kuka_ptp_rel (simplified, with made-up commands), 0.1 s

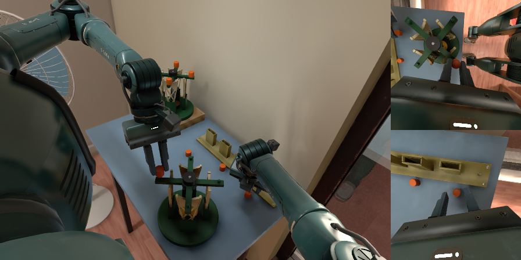R joints 68 21 -93 81 -126 61 49, 546 -47 854, 34 12 -93, 33 -94 0, 38. L joints 91 41 -98 130 -90 66 -13, 305 58 1006, -7 -30 -95, -98 20 1, 19. Torso joints 464. Base. Camera 120 -270 1430, 51 58 -64, 77 -63 4

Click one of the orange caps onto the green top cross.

R: PTP_REL {A1 0.01, A2 0.03, A3 0.00, A4 0.07, A5 -0.02, A6 0.02, A7 0.03}
L: PTP_REL {A1 -0.13, A2 -0.12, A3 -0.09, A4 0.00, A5 -0.24, A6 -0.08, A7 0.15}
L: GRIP(9.5)
